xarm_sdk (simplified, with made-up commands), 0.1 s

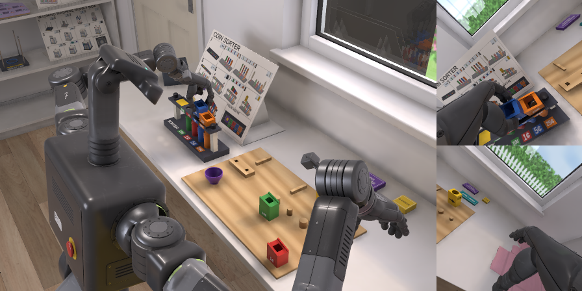R 418 -395 274, 0 0 -100, 100 0 0, 96, tips 15 -12 123, 21 106 124, 4 106 125, -13 107 122, -28 104 102. L 521 438 156, 0 0 -100, -100 1 0, 30, tips 15 -23 124, 23 -68 125, 6 -68 125, -10 -43 56, -22 -42 51. Base. Camera -201 -881 985, 43 72 -55, 85 -53 -3
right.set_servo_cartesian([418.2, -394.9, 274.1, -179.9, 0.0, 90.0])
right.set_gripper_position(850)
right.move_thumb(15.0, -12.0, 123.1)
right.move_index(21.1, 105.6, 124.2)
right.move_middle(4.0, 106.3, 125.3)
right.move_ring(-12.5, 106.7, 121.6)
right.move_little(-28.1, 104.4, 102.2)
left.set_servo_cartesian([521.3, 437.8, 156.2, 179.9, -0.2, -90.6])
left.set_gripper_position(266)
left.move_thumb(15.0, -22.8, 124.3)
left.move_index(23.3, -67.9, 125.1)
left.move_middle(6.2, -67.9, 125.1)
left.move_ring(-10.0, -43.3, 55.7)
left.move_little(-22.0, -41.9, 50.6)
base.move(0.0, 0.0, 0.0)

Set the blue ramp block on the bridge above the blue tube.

left.set_servo_cartesian([521.2, 436.0, 151.7, 179.9, -0.2, -90.7])
left.set_gripper_position(134)
left.move_thumb(17.9, -54.4, 113.2)
left.move_index(21.5, -52.1, 120.2)
left.move_middle(5.5, -52.3, 119.2)
left.move_ring(-10.2, -43.5, 55.6)
left.move_little(-21.6, -41.9, 50.5)
base.move(0.1, -0.1, 0.0)
